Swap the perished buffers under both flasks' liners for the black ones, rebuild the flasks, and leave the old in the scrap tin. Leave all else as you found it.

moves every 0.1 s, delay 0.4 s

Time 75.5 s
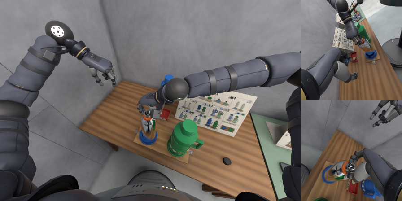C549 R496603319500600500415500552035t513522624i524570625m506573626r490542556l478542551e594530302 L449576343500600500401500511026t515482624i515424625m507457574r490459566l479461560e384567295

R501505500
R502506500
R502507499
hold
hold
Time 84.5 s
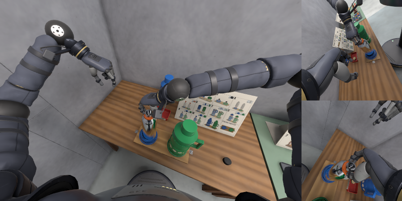C549 R497603320500600500415500552035t512523624i524571625m506574626r490542556l478542551e595531302 L449575343500600500401500511026t515482624i515424625m507457574r490459566l479461560e385567296

R500499499
hold
hold
R500500500
R500501500
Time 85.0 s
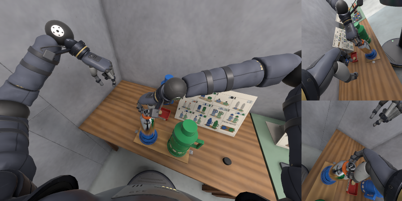C549 R495603321500600500415500552035t512523624i524571625m506574626r490542556l478542551e593531303 L449575343500600500401500511026t515482624i515424625m507457574r490459566l479461560e385567296

R500502500
R500503499
R500504499
R500504499e498500501
R500504500e498500501
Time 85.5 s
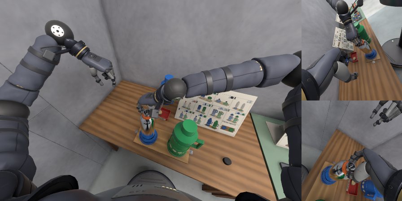C549 R495604321500600500415500552035t512523624i524571625m506574626r490542556l478542551e593531303 L449575343500600500401500511026t515482624i515424625m507457574r490459566l479461560e385567296

R500503500e499501501
R500503500e499502501
R500502500
hold
hold
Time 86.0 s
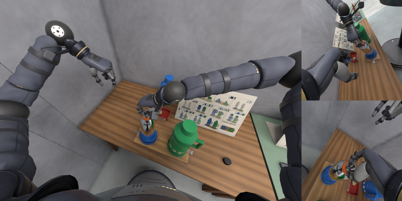C549 R495606321500600500415500552035t512523624i524571625m506574626r490542556l478542551e593533304 L449575343500600500401500511026t515482624i515424625m507457574r490459566l479461560e384567296

hold
hold
R502501497t505530491i498485496r500501500
R504502494t504519496i499493499m500491497r500500502l501499501
Rt503496501i500510501m500507500r500498506l501497503
Rt502480500i500521500m500518500l501498507
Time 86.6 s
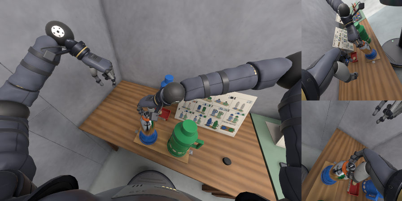C549 R495608321500600500415500552035t512523624i524571625m506574626r490542556l478542551e592534304 L449576343500600500401500511026t515482624i515424625m507457574r490459566l479461560e384567296

R501501500t501475500i500522500m500519500r500499507
R500500500500499499500t500482500i500513499m500512500l500500504
R499493500499500497500i500504499r500500502
R499485500497500495500t500499500r500500501l500500501
R499482500496500495500r500500501
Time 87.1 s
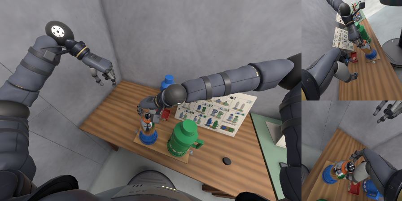C549 R496608320500600500415500552060t515511625i524586626m506587626r490540562l479539556e593534304 L449576343500600500401500511026t515482624i515424625m507457574r490459566l479461560e384567296

R499483501497500495500
R499490500498500496500
R500496500
hold
hold
